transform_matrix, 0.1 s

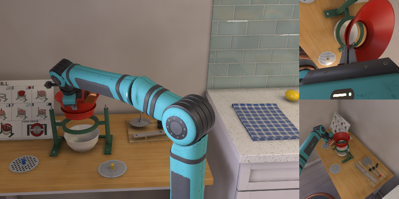R 603 320 264, 47 -9 -88, 87 -14 48, 2. Camera -682 284 902, 88 -20 -44, -23 -97 0
matrix: 0.170 0.866 0.470 0.603 0.985 -0.144 -0.090 0.320 -0.010 0.478 -0.878 0.264; gripper: 0.002

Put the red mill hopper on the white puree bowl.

matrix: 0.170 0.865 0.473 0.602 0.985 -0.144 -0.091 0.321 -0.011 0.481 -0.877 0.238; gripper: 0.000
